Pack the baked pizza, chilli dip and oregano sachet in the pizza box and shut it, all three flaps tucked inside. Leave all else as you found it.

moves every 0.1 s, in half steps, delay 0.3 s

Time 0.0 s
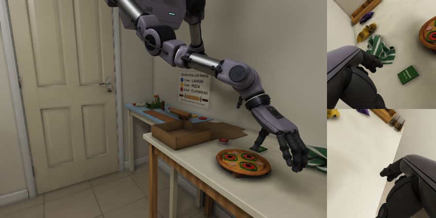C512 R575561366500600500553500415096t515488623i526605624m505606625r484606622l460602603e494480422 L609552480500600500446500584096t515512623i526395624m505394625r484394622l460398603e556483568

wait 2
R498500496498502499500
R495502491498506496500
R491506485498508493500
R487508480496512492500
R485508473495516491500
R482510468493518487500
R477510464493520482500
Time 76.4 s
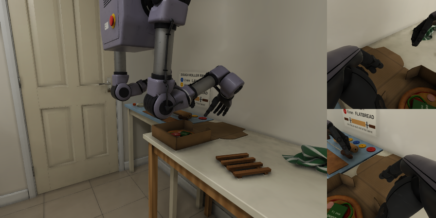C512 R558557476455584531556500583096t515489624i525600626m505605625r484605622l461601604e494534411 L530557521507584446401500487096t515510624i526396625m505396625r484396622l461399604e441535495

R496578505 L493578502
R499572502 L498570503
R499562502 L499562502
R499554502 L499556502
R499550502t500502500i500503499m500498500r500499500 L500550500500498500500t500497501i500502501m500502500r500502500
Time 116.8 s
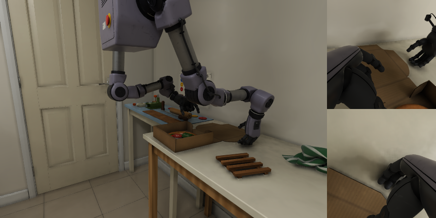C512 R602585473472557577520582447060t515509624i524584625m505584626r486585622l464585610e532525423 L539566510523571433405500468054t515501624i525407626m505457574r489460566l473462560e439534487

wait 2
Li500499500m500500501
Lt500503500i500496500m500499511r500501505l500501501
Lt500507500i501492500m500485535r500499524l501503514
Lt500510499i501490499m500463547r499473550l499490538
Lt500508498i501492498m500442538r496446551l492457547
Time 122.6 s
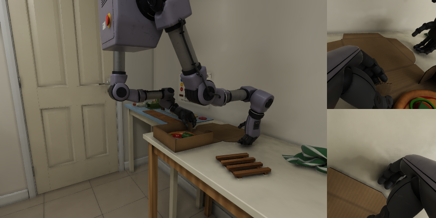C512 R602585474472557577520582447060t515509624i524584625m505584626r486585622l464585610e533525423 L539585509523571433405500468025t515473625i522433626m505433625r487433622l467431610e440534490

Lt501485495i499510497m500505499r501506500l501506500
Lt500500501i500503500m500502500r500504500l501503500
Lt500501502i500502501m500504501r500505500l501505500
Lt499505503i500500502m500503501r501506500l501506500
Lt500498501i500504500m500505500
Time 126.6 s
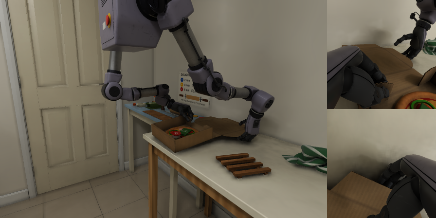C512 R607585488473550582516587453060t515509624i524584625m505584626r486585622l464585610e541517431 L537576508534572439407517469000t515459624i521446626m505447625r489449621l472451609e432533485

R498486499518504505500l500499499 L503506499498500503500
R500488500514504505500 L506514502496500507500
R501492498509502504500 L508520503496500509500
R501494498506500502500 L508524506495500511500
R501496498504500501500 L509524504494500513500
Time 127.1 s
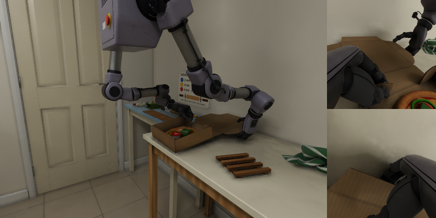C512 R605581489473537589511593464060t515509624i524584625m505584626r486585622l464585609e539520428 L537577508532571438406515468000t515459624i521447625m505448625r489449621l472451608e433533486

R500496500l500499501 L507524504494500513500
R502496501502500501500 L505522503495500511500
Rl501497501 L505518503496500509500
Rl501498501 L504516501497500508500t505470485i498519491m500507497r500504498l499500500
L503510499t502489496i499507497m500503499r500502499
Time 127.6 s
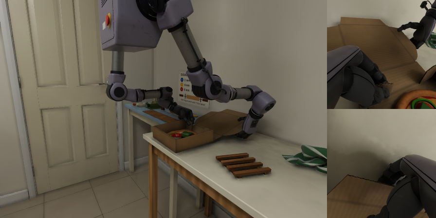C512 R606580489473534590510594468060t515509624i524584625m505584626r486585622l464586609e540520426 L539583509525571434405504468000t515459624i521447625m505448625r489449621l472451609e438534489

Lt500501500i500499500m500500499r500499500
Lm500499500l500499500
Li500499500r500499500
Lt500500499i500499500m500499500r500499500l500498500
Lt500502500i500497500m500497500r500497500l499497500
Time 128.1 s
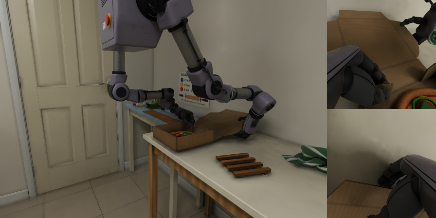C512 R606580489473533590510594468060t515509624i524584625m505584626r486585622l464585610e540520426 L539585509523571433405500468000t515461624i521445626m505446625r489448622l471451609e440534490

Lt500507500i501492500m500492500r499491500l498493500
Rl500499500 Lt500512500i501489499m500489500r499488500l498489500
Lt500512500i501489499m500488500r499488500l497485501
Rl500499499 Lt500509500i501492500r499490500l498489501
Ll498491501
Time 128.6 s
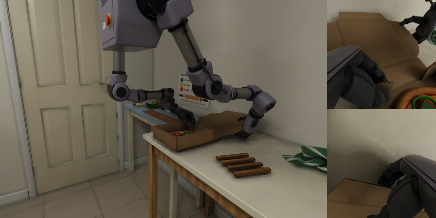C512 R606580489473534590510594468060t515509624i524584625m505584626r486585622l464584610e540520426 L539586509523571433405500468014t515467624i522438625m505439625r488440621l470444609e440534490

Lr500497500
Rl500498500
hold
Rl501497501
hold
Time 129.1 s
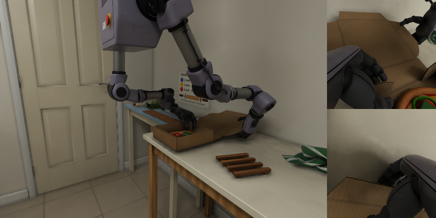C512 R606580489473534590510594468060t515509624i524584625m505584626r486585622l464584609e540520426 L539586509523571433405500468030t515476624i523430625m505431625r487430621l467430610e440534490

hold
Rl500500501 L500472500t500504500i500496500m500495500r500496500l499496500
Rl500501500 L500444500t500507500i501493500m500492500r499492500l498492500
Rl500502500 L503430502501502498500t500510500i501490500m500489500r499490500l498490500
L506440509504506498500t500511500i501489500m500489500r499489500l498491500
R500500500l500501500 L518458524512516489500t500512500i501489500m500489500r499489500l498489499
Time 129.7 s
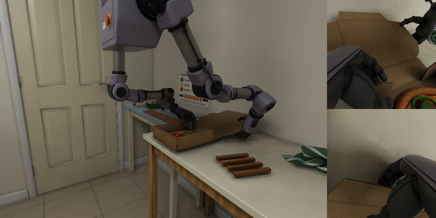C512 R606580489473534590510594468060t515509624i524584625m505584626r486585622l464583610e540520426 L539582509523571433405500468034t515478624i523428625m505429625r487428622l467428610e439534488

L531482540522528481500t500512500i501489500m500489500r499489500l498490499
L540494551528536476500t500512500i501489500m500489500r499489500l498490498
L543496558531538472500t500508500
L541492557532538471500
L541490557532538471500
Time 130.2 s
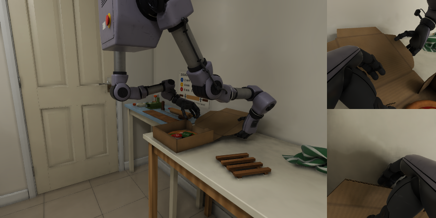C512 R606580489473534590510594468060t515509624i524584625m505584626r486585622l464585609e540520426 L544572515521576439402512482068t515495624i524412625m505412625r485411622l463411609e444535498

L544488556532538471500
L542488555531538472500
L541494554532538474500
L541502557532538474500
L543522558532538471500
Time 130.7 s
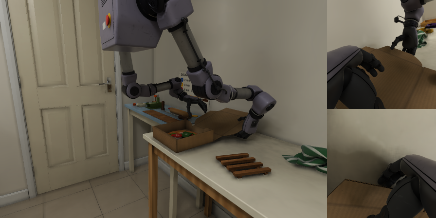C512 R606580489473534590510594468060t515509624i524584625m505584626r486585622l464585609e540520426 L554570529522585452408535519080t515501624i525406625m505406625r485406622l462407608e454533514

L538538555531536472500
Rl500499500 L524530533520522482500
L509512511509508494500
hold
hold
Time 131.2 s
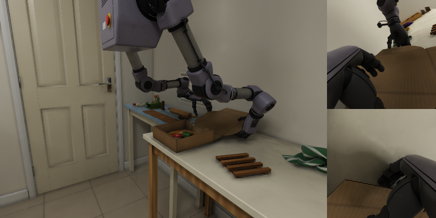C512 R606580489473534590510594468060t515509624i524584625m505584626r486585622l464585609e540520426 L565574545531590469433544560080t515501624i525406625m505406625r485406622l462407608e474523530

hold
hold
R501500503497498501500 L493512503500498500500
R502502504494494498500 L485522504500494500500
R503502507492494497500 L484530506
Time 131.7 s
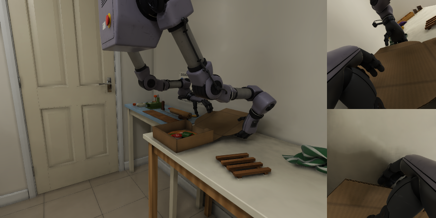C512 R606580489473534590510594468060t515509624i524584625m505584626r486585622l464585609e540520426 L566575545532590470434544562080t515501624i525406625m505406625r485406622l462407608e474523530

R502504504492496497500 L491532503498496499500
R502506501494498498500 L496536502
R503508499494500498500l500498501 L501536498
R503506499494500498500 L504530493499500497500
R502502501496500499500 L509522487
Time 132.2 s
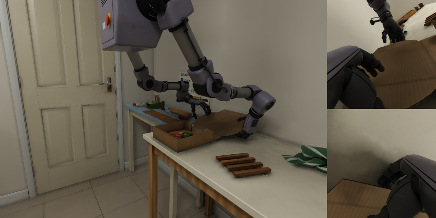C512 R606581490470538588513593464060t515509624i524584625m505584626r486585622l464585609e541518429 L563581546533590471433544559080t515501624i525406625m505406625r485406622l462407608e473524530

L511514481
R498502499l500499500 L515508474
L515506478504500505500
R500500500 L512506482508500510500
R500498500502502501500 L513506485513500516500t501498501
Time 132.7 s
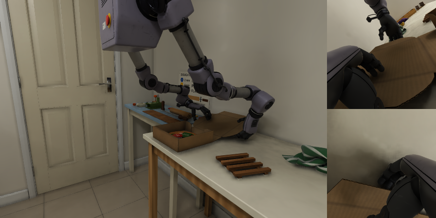C512 R606582490471541586514591461060t515509624i524584625m505584626r486585622l464585610e542517430 L565587544534589470433546559080t515501624i525406625m505406625r485406622l462407608e476523530

R501498498503502502500l501497500 L511510488517500521500t501497501
R500498500505500503500 L511512488520500523500t502496501
R501496503506500502500l501495501 L509512490522500525500t502494501
R501496503 L507514490520498523500t502493501m500500501
R501498503503502502500 L507514490522498525500
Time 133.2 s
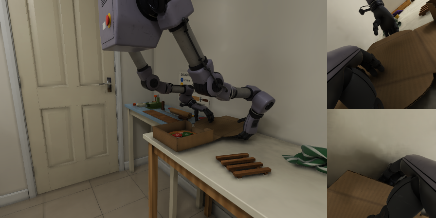C512 R606583489470540587513591462060t515509624i524584625m505584626r486585622l464587609e542518429 L567589540525594478429533562084t514505624i525406625m505406625r485405622l462407608e480523524

R499496504505502503500l501494501 L507516490521500526500t503491502m500501501
R499496504505502503500 L508514488519500525500t503490502
L503512492515500517500t501492501i500502500
R499498504502502501500l501495501 L498516496t500492500i500503500m500501500
Rr500499500 Lt499504499i500497500m500497500
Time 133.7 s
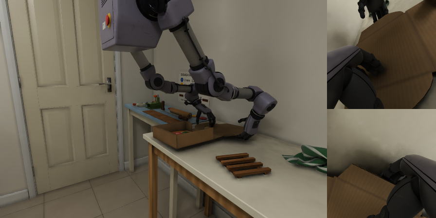C512 R607582489469536588512593466060t515509624i524584625m505584626r486585622l464585609e543517428 L569593539504600497425505566080t515502624i525406625m505406625r485405622l462407608e489521515

hold
Rl501494502 Li500496500m500496500
L496514499502498504500t500502500i500497500m500497501r500501500
L496502499499498497500t500503500i501493500m500494501r500498500l499498499
Rl501493501 L496488499498500489500t500506500i501489499m500489500r499494500l499495498
